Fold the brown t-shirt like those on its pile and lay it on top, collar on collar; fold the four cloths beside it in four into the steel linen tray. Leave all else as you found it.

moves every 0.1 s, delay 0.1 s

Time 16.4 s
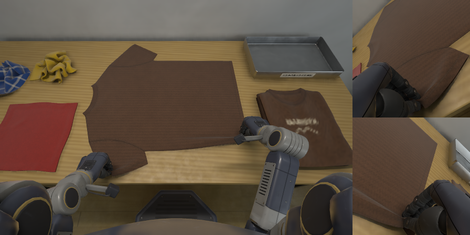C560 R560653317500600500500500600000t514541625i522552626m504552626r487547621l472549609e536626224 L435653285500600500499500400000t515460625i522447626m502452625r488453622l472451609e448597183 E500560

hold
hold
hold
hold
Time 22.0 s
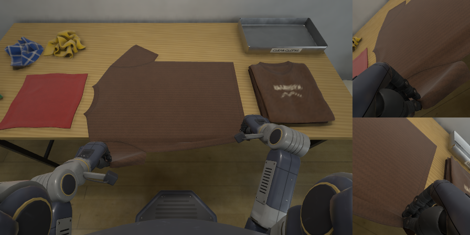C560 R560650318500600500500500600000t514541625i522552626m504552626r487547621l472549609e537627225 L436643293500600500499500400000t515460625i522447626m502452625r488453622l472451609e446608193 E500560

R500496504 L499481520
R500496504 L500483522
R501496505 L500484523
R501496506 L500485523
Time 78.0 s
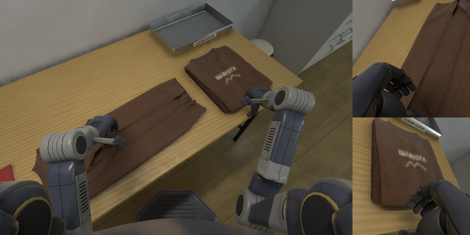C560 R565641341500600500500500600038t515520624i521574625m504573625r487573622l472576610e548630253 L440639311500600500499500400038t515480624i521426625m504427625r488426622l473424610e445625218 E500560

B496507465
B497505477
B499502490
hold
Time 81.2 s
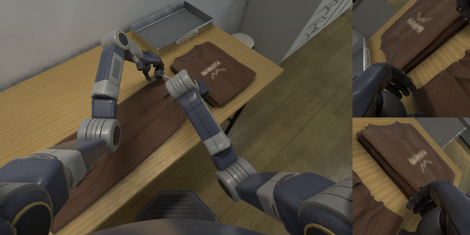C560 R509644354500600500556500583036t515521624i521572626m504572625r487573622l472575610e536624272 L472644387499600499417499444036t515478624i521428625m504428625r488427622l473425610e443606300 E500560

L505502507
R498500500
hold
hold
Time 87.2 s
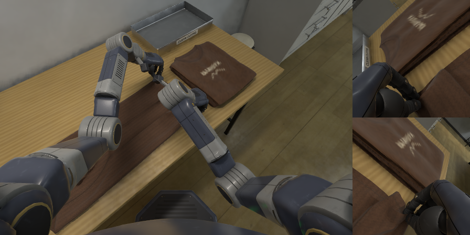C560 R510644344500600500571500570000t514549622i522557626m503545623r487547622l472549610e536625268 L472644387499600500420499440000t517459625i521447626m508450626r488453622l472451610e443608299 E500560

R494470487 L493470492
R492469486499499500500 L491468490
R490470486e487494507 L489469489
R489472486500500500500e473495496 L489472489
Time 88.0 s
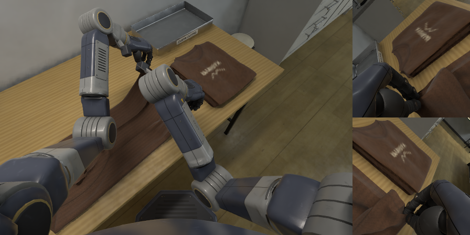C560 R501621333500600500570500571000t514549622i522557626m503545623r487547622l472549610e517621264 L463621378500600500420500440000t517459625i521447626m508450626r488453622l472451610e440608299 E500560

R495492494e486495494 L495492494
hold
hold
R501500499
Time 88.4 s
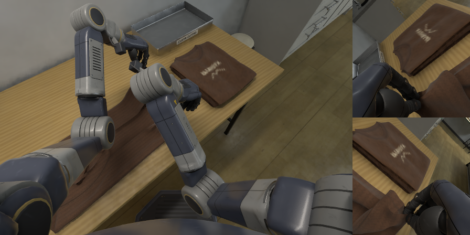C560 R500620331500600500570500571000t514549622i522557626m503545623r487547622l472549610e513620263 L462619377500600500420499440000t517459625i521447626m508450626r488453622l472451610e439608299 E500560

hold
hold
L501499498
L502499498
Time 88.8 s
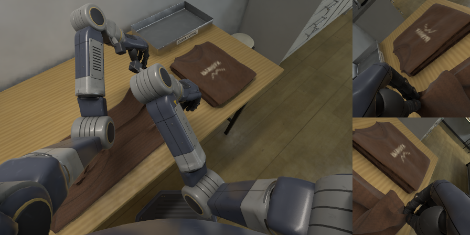C560 R500620331500600500570500571000t514549622i522557626m503545623r487547622l472549610e513620263 L462619377499600500420499440000t517459625i521447626m508450626r488453622l472451610e439608299 E500560

hold
hold
hold
hold
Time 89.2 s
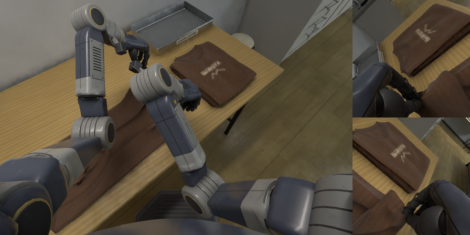C560 R500620331500600500570500571000t514549622i522557626m503545623r487547622l472549610e513620263 L462619377499600500420499440000t517459625i521447626m508450626r488453622l472451610e439608299 E500560

hold
hold
B497504500
B491511500
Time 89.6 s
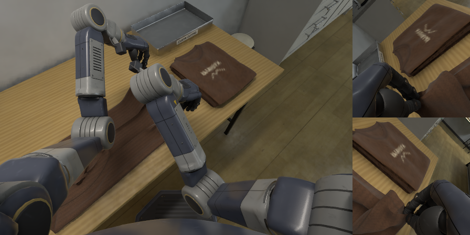C560 R499620331500600500570500571000t514549622i522557626m503545623r487547622l472549610e512620262 L462619377499600500420499440000t517459625i521447626m508450626r488453622l472451610e439608298 E500560

B485518500
B480524500
B475531501
B470537501
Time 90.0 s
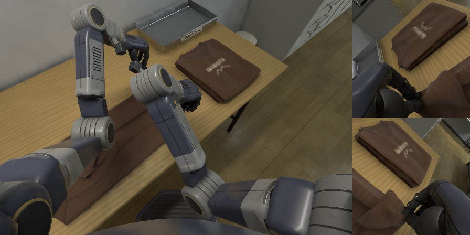C560 R499620331500600500570500571000t514549622i522557626m503545623r487547622l472549610e512620262 L462619376499600500420499440000t517459625i521447626m508450626r488453622l472451610e439608298 E500560

B465541500
B462545500
B460549501
B458551501
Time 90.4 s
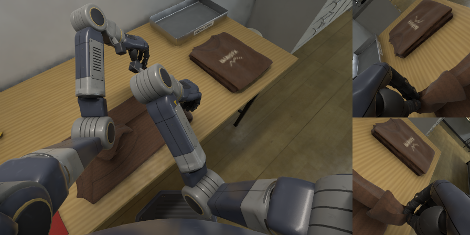C560 R499620331500600500570500571000t514549622i522557626m503545623r487547622l472549610e513620262 L462619377499600500420499440000t517459625i521447626m508450626r488453622l472451610e439608299 E500560

B456553500
B456554500
B456553501
B457551501
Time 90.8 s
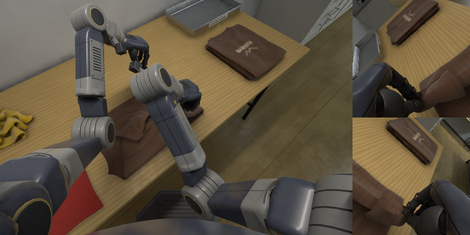C560 R500620331500600500570500571000t514549622i522557626m503545623r487547622l472549610e513620263 L462619377500600500420499440000t517459625i521447626m508450626r488453622l472451610e440608299 E500560

B459550501
B462547501
B465542500
B468537500
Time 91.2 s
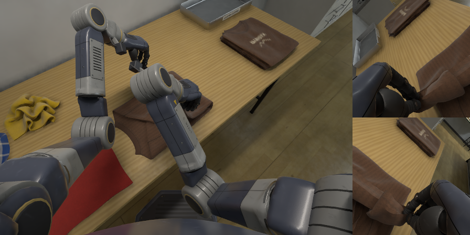C560 R500620332500600500570500571000t514549622i522557626m503545623r487547622l472549610e514620263 L462619377500600500420500440000t517459625i521447626m508450626r488453622l472451610e440608299 E500560

B473532500
B478527500
B484520500
B490513501
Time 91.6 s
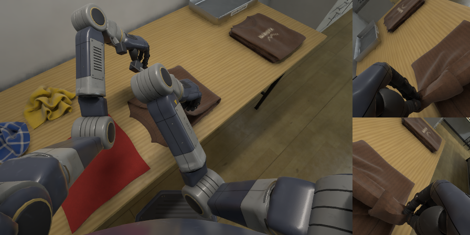C560 R500620332500600500570500571000t514549622i522557626m503545623r487547622l472549610e514620264 L462619377500600500420500440000t517459625i521447626m508450626r488453622l472451610e440608300 E500560

B495506501
hold
hold
hold
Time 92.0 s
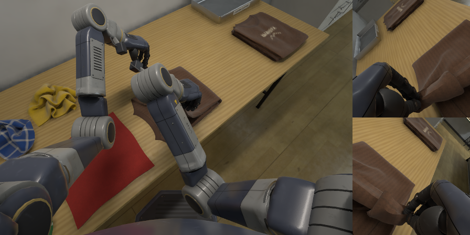C560 R500620332500600500570500571000t514549622i522557626m503545623r487547622l472549610e513620263 L462619377499600500420499440000t517459625i521447626m508450626r488453622l472451610e439607299 E500560

hold
hold
hold
hold
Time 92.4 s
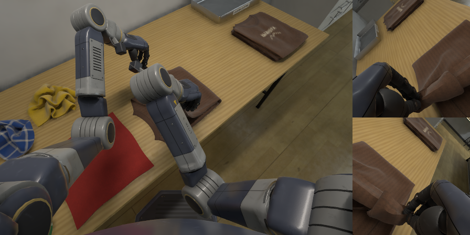C560 R500620331500600500570500571000t514549622i522557626m503545623r487547622l472549610e513620263 L462619377500600500420499440000t517459625i521447626m508450626r488453622l472451610e439608299 E500560

hold
R498504496501500499500 L498503496502500498500
R495508492502500498500e502504489 L495508492504500496500
R492514488503500497500e502505482 L492514489505500493500
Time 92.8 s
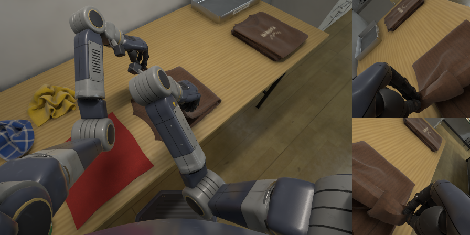C560 R498621330502600501570498571000t514549622i522557626m503545623r487547622l472549610e513620260 L461621375502600502420503440000t517459625i521447626m508450626r488453622l472451610e439610296 E500560

R489518485504500496500e503506479 L490518487507500491500
R489522484505501495500e507507478 L488522485508500489500
R489524484506501495500e511507482 L488524485509501488500
R490526485507500494500 L490526486509501489500
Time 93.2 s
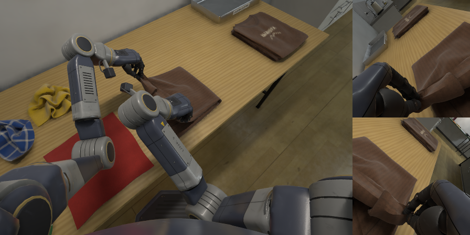C560 R494631324509599508570488570000t514549622i522557626m503545623r487547622l472549610e517624252 L456630371518597514422523442000t517460625i521447626m508450626r488453622l472451610e438620284 E500560

R491527485509500492500 L491527487508500490500
R492527486511500490500 L492527487507500491500
R493527486512500488500 L492528488506500492500
R494526488511500489500 L494526490506500493500
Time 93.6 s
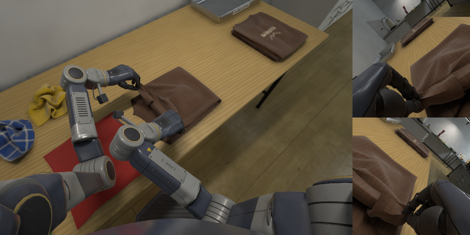C560 R490643319523594524567467567000t514549622i522557626m503545623r487547622l472549610e523626247 L453642366532592524426540445000t517460625i521447626m508450626r488453622l472451610e438625272 E500560

R495524490510500490500 L495523492505500493500
R497519493508500492500 L497518494504500495500
R499513495505500495500 L498513496503500497500
R500506497503500498500 L500507497501500498500
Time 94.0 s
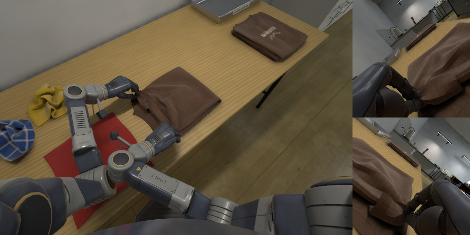C560 R489651317535587535561451562000t514549622i522557626m503545623r487547622l472549610e525627247 L451651364539587530430549448000t517460625i521447626m508450626r488453622l472451610e439627268 E500560

R501502498
hold
hold
hold
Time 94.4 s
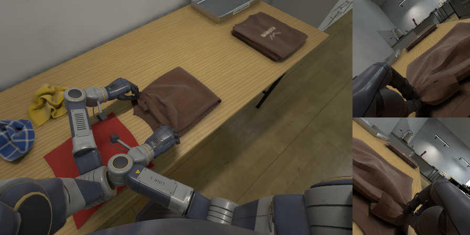C560 R489652316535587536561450561000t514549622i522557626m503545623r487547622l472549610e525627247 L451651364539587530430550448000t517460625i521447626m508450626r488453622l472451610e439627267 E500560

hold
R500499497 L499499499
R500500495 L496499500
R500500494 L495499500e494500502
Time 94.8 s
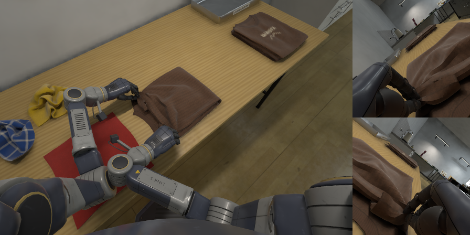C560 R489652316535587536561450561000t514549622i522557626m503545623r487547622l472549610e525627246 L450651364539587530430549448000t517460625i521447626m508449626r488453622l472451610e439627268 E500560

R500500495 L496499500e493500501
R500499496
R501499498 L500499499
hold
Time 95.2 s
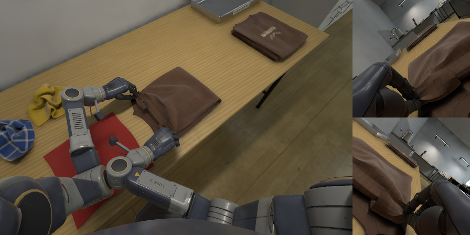C560 R489651314535587536561450561000t514549622i522557626m503545623r487547622l472549610e525627246 L449651364540587530430550448000t517460625i521447626m508449626r488453622l472451610e437627268 E500560

hold
hold
hold
hold
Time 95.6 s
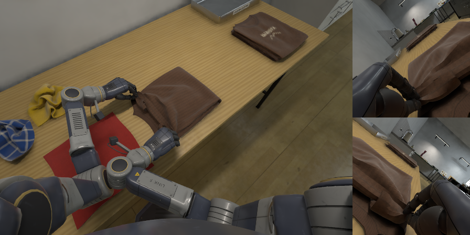C560 R489651314535587536561450561000t514549622i522557626m503545623r487547622l472549610e525627246 L449651364539587530430549448000t517460625i521447626m508449626r488453622l472451610e437627268 E500560

Le495500499
hold
R500499499t506530482m502494497 L499499499i498523489m497512493e492500498
R497498496t504518490i498484493m501501500r499507501l498506501 L496498496t502472486i499514494m497506496r499493501l498494501e493500496
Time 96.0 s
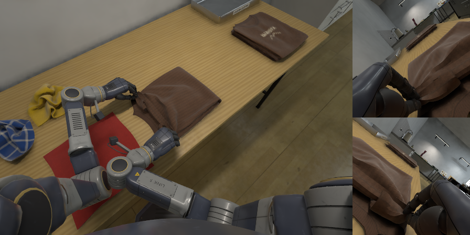C560 R489651314535587536561450561000t514549622i522557626m504546623r487547622l472549610e525627246 L449651364539587530430549448000t517459625i521447626m508449626r488453622l472451610e435627267 E500560

R493496492t502492500i499504498m499519503r499521502l497515502 L492496492t499500497i500493499m497489500r499483502l498483502
R493494493499500501500t500470502i498518499m499527502r499528501l500528500 L494494493500500501500t498523499i500482499m498475500r499470500l500471500
R497493496498500502500t501467503i498518499m500531503r500524499 L498493497499500502500t498529500i499478500m499476501r500477500
R500493499497500503500t500466502i499520499m501519500r501513498 L501492499498500503500t499527501i500478500m499485500r501488498l502487499
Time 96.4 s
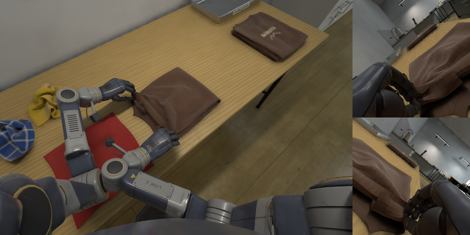C560 R486649312534588534562452562028t515527624i521571625m504570626r486573623l471574611e524626246 L446649362538588529430548448030t515475624i521431626m504429626r486427623l471425611e434627266 E500560

R502493500496500503500t500485500i500509500m500509500r501507498l502508499 L501492500497500504500t500511500i500489500m500491500r501493499l502493499
R502492500496500504500t500495500i500503500 L502492500497500504500l501496499
R501492500496500504500t500501500 L502492499498500504500t500499500
R501492501496500504500 L502492499497501504500
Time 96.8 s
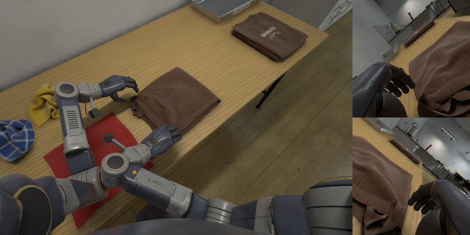C560 R486646312529591529564459565051t515513624i521580625m504579625r487580621l473582610e523626246 L446646362533591526427542446051t515486624i521420626m504421626r487421622l472419609e434627267 E500560

R502492501496500504500 L502491500497501503500
R502492501497500504500 L502491501498500503500
R502492501497500504500 L503491500498500504500
R502491501496500503500 L503491500497500504500
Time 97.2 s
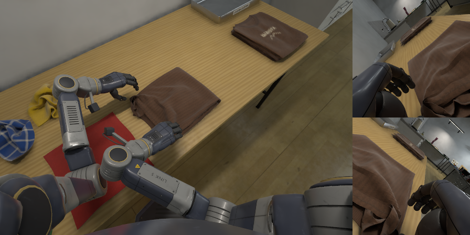C560 R486643313523594524566467567051t515514624i521580625m504579625r487580621l473582610e523626247 L447643362528593522425536445050t515486624i521420626m504421626r487420622l472418609e433626270 E500560

R502491502496500503500 L503491501497500504500
R502491502497500504500 L503491501497500503500
R503491503497500504500 L503490501497500503500
R504491503496501504500 L504490502498500504500
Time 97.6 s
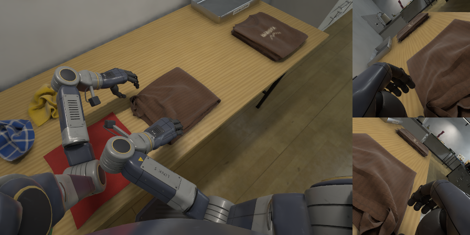C560 R487640314518597518568474569051t515514624i521580625m504579625r487580621l473582610e521626247 L448639363524596517423529443050t515486624i521420626m504421626r487420622l472418609e432624273 E500560

R503491503496500504500 L504490502498500504500
R502493502 L503494500
hold
L501499499
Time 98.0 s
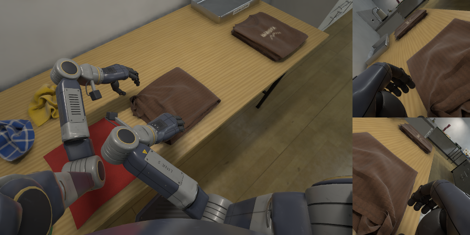C560 R487637315515598515569479570051t515514624i521580625m504579625r487580621l473582610e520625248 L448637363520597515422525443050t515486624i521420626m504421626r487420622l472418609e431624275 E500560

hold
hold
B506494500
B516483499
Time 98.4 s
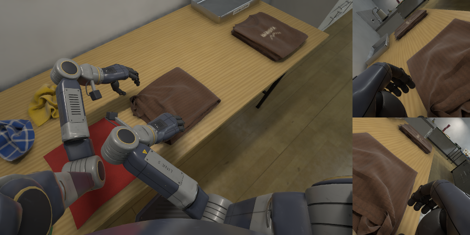C560 R488637315515598515569479569051t515514624i521580625m504579625r487580621l473582610e521625249 L449637364521597516422526443050t515486624i521420626m504421626r487420622l472418609e432624276 E500560

B526472498
B532466497
B534464497
B530468497
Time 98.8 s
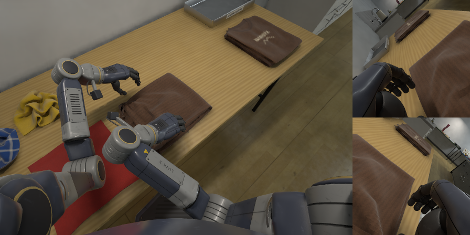C560 R488637315514598515569479570051t515514624i521580625m504579625r487580621l473582610e520625248 L449637363520597515422525443050t515486624i521420626m504420626r487420622l472418609e431623274 E500560

B521477498
B510489499
hold
hold
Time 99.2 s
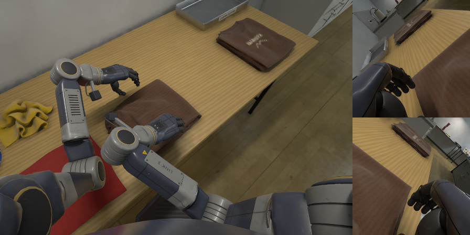C560 R487637314514598515569479570051t515514624i521580625m504579625r487580621l473582610e519625247 L448637362520597515422525443050t515486624i521420626m504420626r487420622l472418609e431624274 E500560

hold
hold
hold
hold
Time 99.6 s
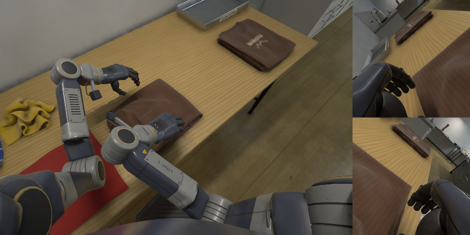C560 R487637315515598515569479570051t515514624i521580625m504579625r487580621l473582610e520625248 L448637363520597515422526443050t515486624i521420626m504420626r487420622l472418609e431624275 E500560

hold
hold
hold
R506500506499500502500t500499500i500501500m500501500r500501500l500501500 L507499504499500502500t500501500i500499500m500499500r500499500l500499500
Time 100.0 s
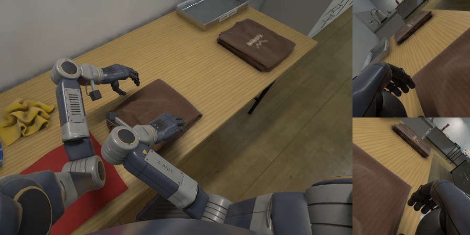C560 R487637315515598515569479569051t515514624i521580625m504579625r487580621l473582610e520625248 L448637363520597516422526443050t515486624i521420626m504420626r487420622l472418609e432624275 E500560

R512500513497500503500 L513499509497499504500
R519499520495501505500 L520499514495498507500
R523499525494501506500 L525499518493498509500
R527499529493501507500 L530499522492498510500
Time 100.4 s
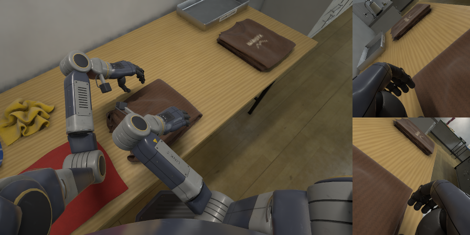C560 R494637323508599508571489570052t515513624i521580625m504580625r487581621l473583610e521625251 L455637369511599508422514440052t515486624i521420626m504420626r487420622l472417609e432620282 E500560

R529500532493501508500 L532499524492497511500
R531502532493501508500 L533501525493498510500
R530504530494501507500 L532504525494499508500
R528508527495500506500 L529509522495500507500
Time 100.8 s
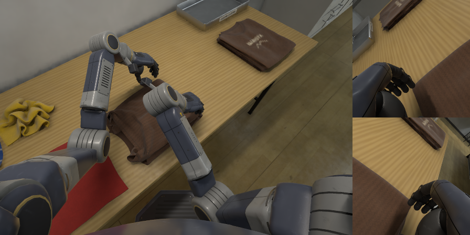C560 R506638337497600497572505569052t515513624i521580625m504580625r487581621l473583610e519624257 L469638380496600497423495437052t515486624i521420626m504420626r487419622l472417609e437611296 E500560

R525512524495500505500 L526511519496500506500
R519511518496500504500 L520510515497500504500
R514508512498500503500 L514508511498500503500
R507504506 L507504505
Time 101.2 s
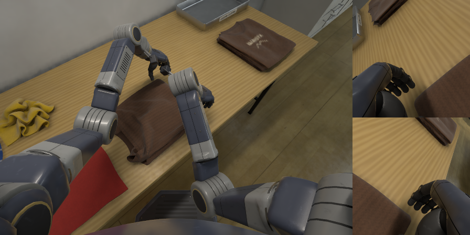C560 R514643345490599490571514569052t515513624i521580625m504580625r487581621l473583610e519622262 L477643386489599490423485438052t515486624i521420626m504420626r487419622l472417609e442602304 E500560

L503500500
hold
hold
hold
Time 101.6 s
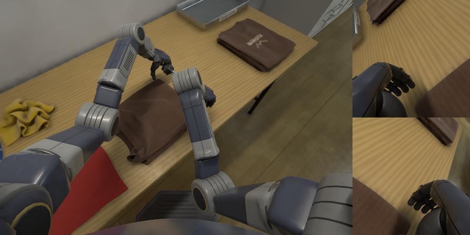C560 R515643345490599491571514569052t515513624i521580625m504580625r487581621l473583610e519623263 L478643387489599491423486438052t515486624i521420626m504420626r487419622l472417609e443602304 E500560

hold
L500500499
hold
L500500499
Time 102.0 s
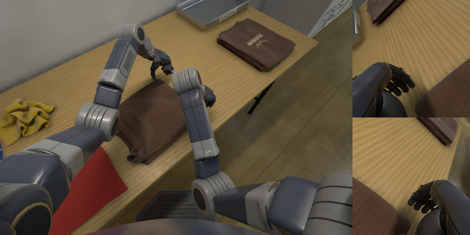C560 R515643345490599491571514569052t515513624i521580625m504580625r487581621l473583610e519623262 L478643387489599491423486438052t515486624i521420626m504420626r487419622l472417609e443602304 E500560

hold
hold
hold
R501503498 L499502499
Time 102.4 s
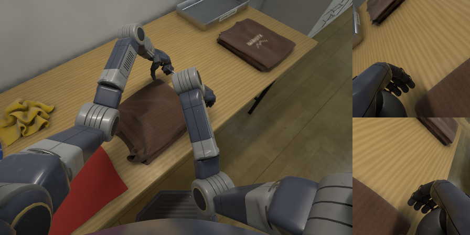C560 R515643345490599491571514569052t515513624i521580625m504580625r487581621l473583610e519623262 L478644387489599491423486438052t515486624i521420626m504420626r487419622l472417609e443602304 E500560

R502506498 L498506498
R502510498 L498510497
R502514497 L498513497
R501517497 L498516497
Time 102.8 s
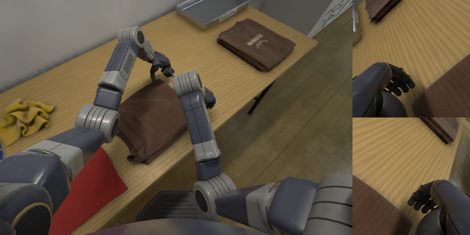C560 R515648345490599491571514569052t515513624i521580625m504580625r487581621l473583610e521624261 L477648387489599491423486438052t515486624i521420626m504420626r487419622l472417609e443603303 E500560

R501517498 L499517497
R500517499 L500517498
R500515499 L501515499
R501512499 L501511499
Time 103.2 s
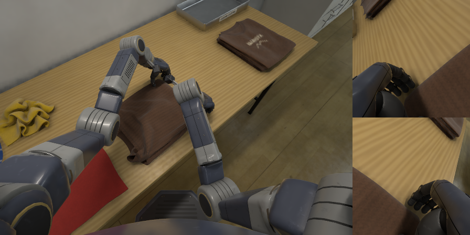C560 R515655345490599491571514569052t515513624i521580625m504580625r487581621l473583610e523625259 L476655386489599491423485438052t515487624i521420626m504420626r487419622l472417609e443604302 E500560

R501508499 L500507499
R500504499 L500504498
Rt500501500
Rm500501500
